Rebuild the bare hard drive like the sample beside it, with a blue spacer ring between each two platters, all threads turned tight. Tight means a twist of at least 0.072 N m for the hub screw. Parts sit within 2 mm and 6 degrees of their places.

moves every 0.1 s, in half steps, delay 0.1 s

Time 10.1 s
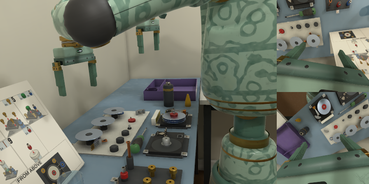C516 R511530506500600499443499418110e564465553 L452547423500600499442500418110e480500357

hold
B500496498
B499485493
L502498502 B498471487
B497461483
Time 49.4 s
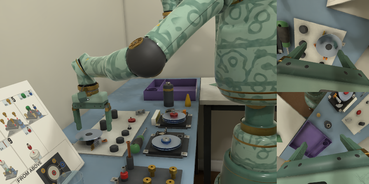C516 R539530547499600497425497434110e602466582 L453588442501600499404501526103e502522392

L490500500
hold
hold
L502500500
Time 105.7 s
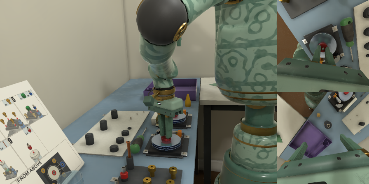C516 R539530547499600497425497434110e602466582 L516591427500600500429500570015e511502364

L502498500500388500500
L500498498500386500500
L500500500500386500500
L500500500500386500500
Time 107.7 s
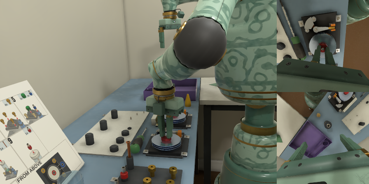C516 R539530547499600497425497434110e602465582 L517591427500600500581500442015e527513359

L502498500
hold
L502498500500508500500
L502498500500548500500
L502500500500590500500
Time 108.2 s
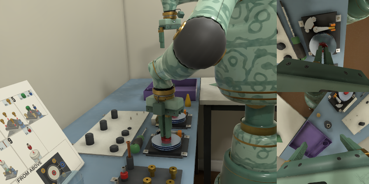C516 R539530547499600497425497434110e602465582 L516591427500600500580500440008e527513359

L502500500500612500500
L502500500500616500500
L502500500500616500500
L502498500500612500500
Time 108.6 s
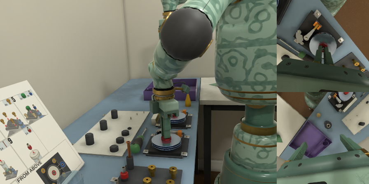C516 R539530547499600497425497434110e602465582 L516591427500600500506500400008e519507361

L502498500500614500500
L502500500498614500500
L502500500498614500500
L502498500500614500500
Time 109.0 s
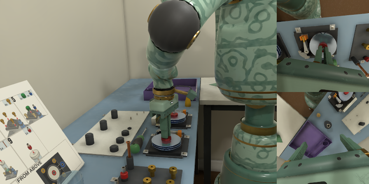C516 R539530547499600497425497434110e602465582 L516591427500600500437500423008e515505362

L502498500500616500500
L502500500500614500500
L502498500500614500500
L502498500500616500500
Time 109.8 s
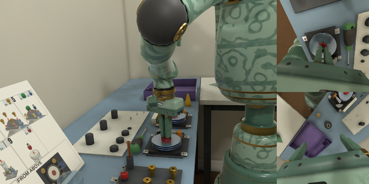C516 R539530547499600497425497434110e602465582 L516591427500600499433500574008e511502364

L502498500500614500500
L502498500500616500500
L502498500500614500500
L502498500500614500500
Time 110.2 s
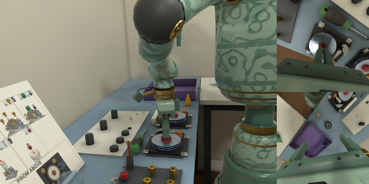C516 R539530547499600497425497434110e602465582 L516591427500600499512501599008e509500365

L502498500500614500500
L502498500500616500500
L502498500500614500500
L502498500500614500500
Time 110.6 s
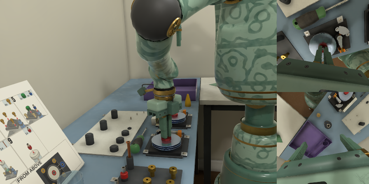C516 R539530547499600497425497434110e602465582 L516591427499600500589501546008e508499366

L502498500500614498500
L502498500500606498500
L502498500500566500500
L502498500500524500500
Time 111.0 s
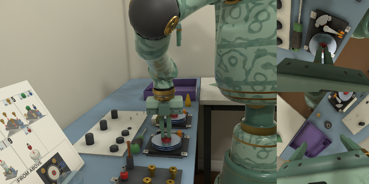C516 R539530547499600497425497434110e602465582 L516591427500600500597500476008e507498366

hold
hold
L502498500500450500510e507506496
L502496500500402500507
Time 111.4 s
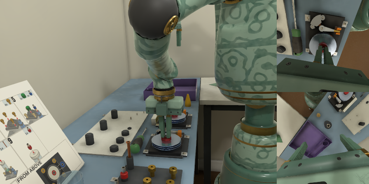C516 R539530547499600497425497434110e602465582 L516591427500600500595500470008e508499366

L502498500500388500500
L500500500500388500500
L500500500500384500500
L500498500500384500500
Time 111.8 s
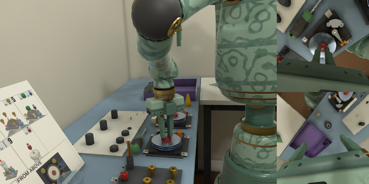C516 R539530547499600497425497434110e602465582 L517591427500600500586500551015e509500365

L500498500500386500500
L500500500500386500500
L500500500500386500500
L500500500500386500500
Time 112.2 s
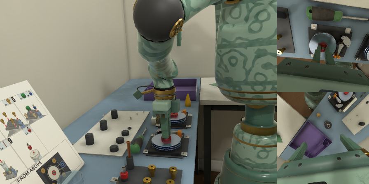C516 R539530547499600497425497434110e602465582 L517591427500600500518500598015e510500365

L500500500498386500500
L500500500498388500500
L502498500500386500500
L502498500500384500500
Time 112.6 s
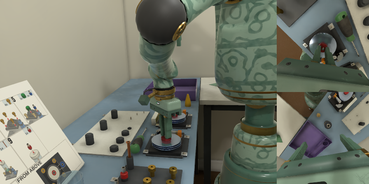C516 R539530547499600497425497434110e602465582 L516591427500600499446501584015e511501365

L500500500500384500500
L500500500500386500500e513510493
L500500500500386500500
L502500500500386500500
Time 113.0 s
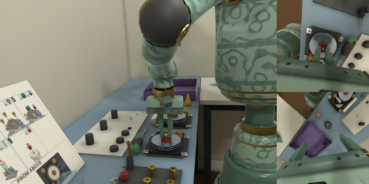C516 R539530547499600497425497434110e602465582 L516591427500600499401500514015e512503364

L500500500500386500500
L500498500500386500500
L500498500500386500500
L502500500500384500500e519516494
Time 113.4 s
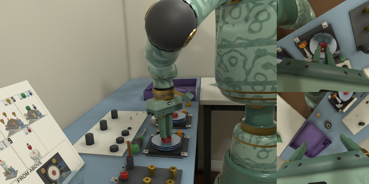C516 R539530547499600497425497434110e602465582 L516591427500600500424500434015e515504363

L502500500500386500500
L500500500500386500500
L500500500500386500500
L500500500500386500500
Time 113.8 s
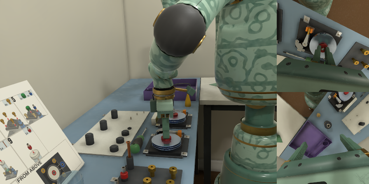C516 R539530547499600497425497434110e602466582 L517591427500600500501500400015e519508361

L500498498500386500500e536526494
L500498500500394500500
L502500500500434500500
L500500500499476502500
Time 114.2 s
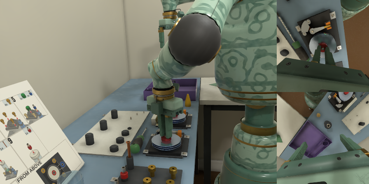C516 R539530547499600497425497434110e602466582 L517591427501600500575499433015e525512360

hold
L502500500500500500500
hold
hold
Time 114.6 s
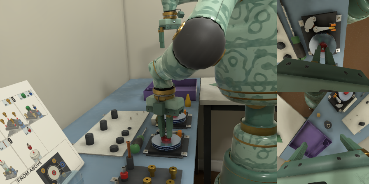C516 R539530547499600497425497434110e602466582 L517591427500600499582500442015e526513360

L500498500500502500485
hold
hold
L502500500
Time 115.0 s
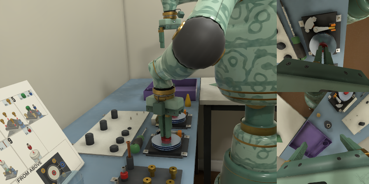C516 R539530547499600497425497434110e602466582 L516591427500600499581500441008e526513360

L502500500500508500500
L502500500500546500500
L502500500500590500500
L502500500500612498500
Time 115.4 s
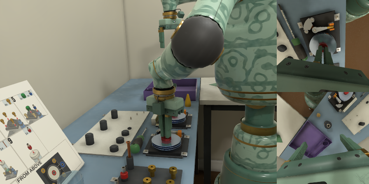C516 R539530547499600497425497434110e602466582 L516591427500600500572500431008e525512360

L502500500500614498500
L502500500500614500500
L502500500500614500500
L502500500500614500500
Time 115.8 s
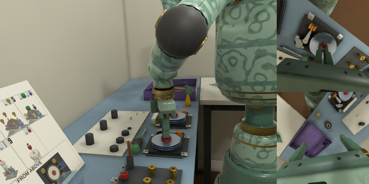C516 R539530547499600497425497434110e602466582 L516591427500600500496500400008e518507361

L502500500500614500500
L502500500500614500500
L502500500498614500500
L502500500498614500500
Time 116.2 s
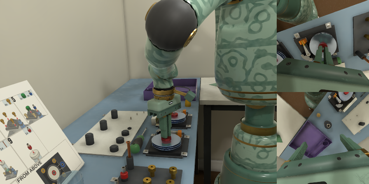C516 R539530547499600497425497434110e602466582 L516591427500600500422500438008e514504363

L502500500500614500500
L502500500500614498500
L502500500500614500500
L502500500500614500500
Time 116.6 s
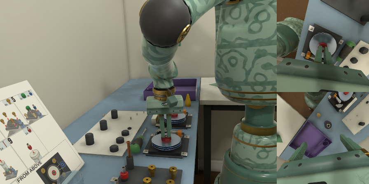C516 R539530547499600497425497434110e602466582 L516591427500600500402500519008e512502364

L502500500500616500500
L502500500500614500500
L502500500500614500500
L502500500500614500500
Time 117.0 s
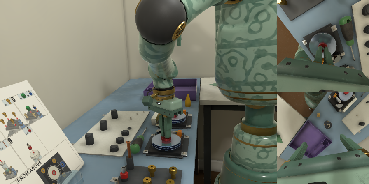C516 R539530547499600497425497434110e602466582 L516591427500600500450500586008e510501365

L502500500500616500500
L502500500500614500500
L502500500500614500500
L502500500500614500500
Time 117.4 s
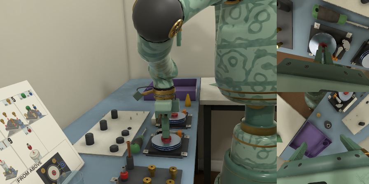C516 R539530547499600497425497434110e602466582 L516591427500600499533501595008e509500365

L502500500500614500500
L502500500500614500500
L502500500500614500500
L502500500500614498500
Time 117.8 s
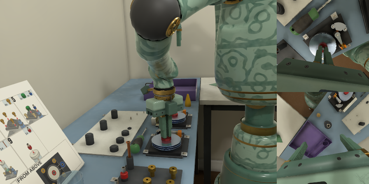C516 R539530547499600497425497434110e602466582 L516591427500600500593501537008e508499366

L502500500500606498500
L502500500500566500500
L502500500500524500500
hold
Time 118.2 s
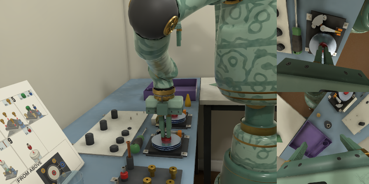C516 R539530547499600497425497434110e602466582 L516591427500600499594500467008e507499366

L502500500500500500500
hold
L502500500500492500510
L502500500500452500508
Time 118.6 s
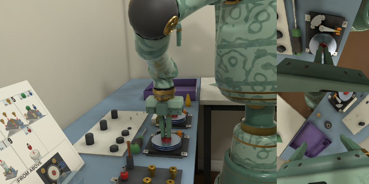C516 R539530547499600497425497434110e602466582 L516591427500600499594500466008e507499366

L500500500500408500500
L500500500500390500500
L500500500500386500500e509506494
L500500500500386500500
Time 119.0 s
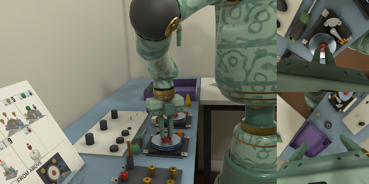C516 R539530547499600497425497434110e602466582 L517591427500600499595500531016e508499366

L500500500500386500500
L500498500500386500500
L500498500500386500500
L502500500500386500500
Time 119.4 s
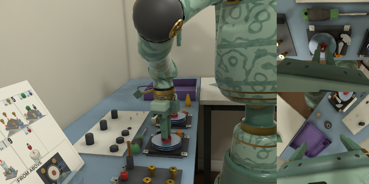C516 R539530547499600497425497434110e602465582 L517591427501600500538500593016e509500365

L500500500500386500500
L500500500498386500500
L500498500498386500500
L502500500500386500500
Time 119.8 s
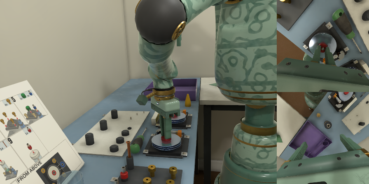C516 R539530547499600497425497434110e602465582 L516591427500600499455501589016e510501365

L502500500500386500500
L502500500500388500500
L500498500500386500500e513510493
L500498500500386500500
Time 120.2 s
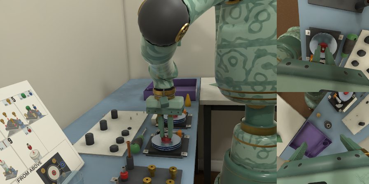C516 R539530547499600497425497434110e602465582 L517591427500600500403500525016e511502364

L500500500500386500500
L500500500500386500500
L501500498500386500500
L500500500500386500500
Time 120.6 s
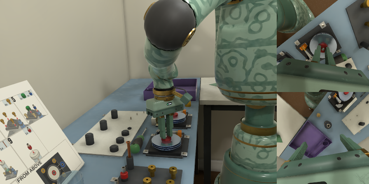C516 R539530547499600497425497434110e602466582 L517591427500600500425500434016e515504362

L500500500500386500500
L502500500500386500500
L500498500500386500500e523518493
L500498500500386500500
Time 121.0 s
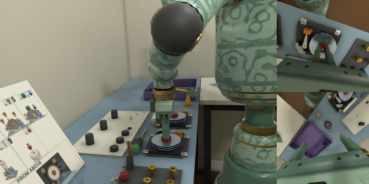C516 R539530547499600497425497434110e602466582 L517592427500600500490500401016e517506362

L502500500500386500500
L502500500500386500500
L500500500500394500500
L500500500500434500500
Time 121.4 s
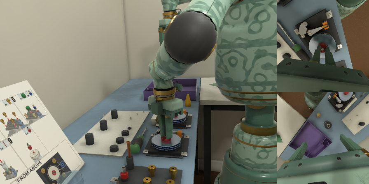C516 R539530547499600497425497434110e602466582 L517591427500600500568500427016e523511360

L500500500500476500500
hold
hold
L500500500500502500484
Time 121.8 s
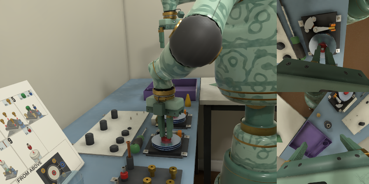C516 R539530547499600497425497434110e602466582 L517592427500600500581500442016e525512360

hold
hold
hold
L502500500500508500500
L502500500500548500500
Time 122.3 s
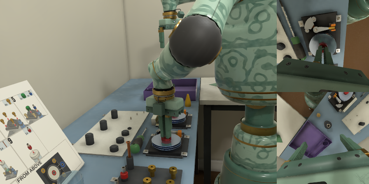C516 R539530547499600497425497434110e602466582 L516592427500600500581500441008e525512360

L502500500500590500500
L502500500500610500500
L502500500500612500500
L502500500500612500500
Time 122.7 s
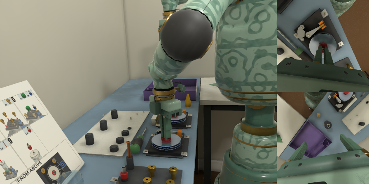C516 R539530547499600497425497434110e602466582 L516592427500600500537500407008e520509361

L502500500500614500500
L502500500500616500500
L502500500500614498500
L502500500498614500500
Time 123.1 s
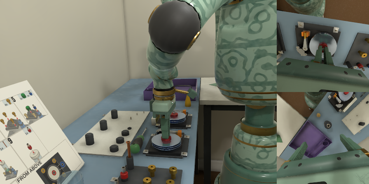C516 R539530547499600497425497434110e602466582 L516592427500600500454500411008e515505362

L502500500500614500500e495496503
L502500500500614500500
L502500500500614500500
L502500500500614500500
